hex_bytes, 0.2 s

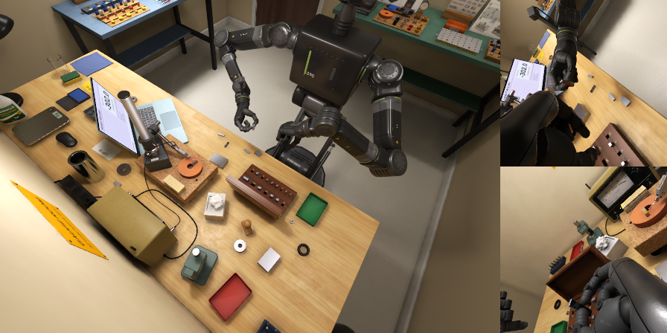R 49 743 663, 69 12 -72, -72 20 -66, 0, tips 17 35 107, 19 54 107, 6 44 66, -10 42 59, -21 41 54. L 170 715 560, -16 97 -15, 68 0 -74, 6, tips 15 -32 124, 15 -62 126, 6 -44 74, -10 -40 66, -22 -40 59. Base. Camera 1712, 4 84 54, 100 -4 0

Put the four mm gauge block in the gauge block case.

7857D09997F38038F1FEB8008008008008008008008008008008008008008008008017FC7FF800800800EF9800800800800800800800800800800800800800800800800800800
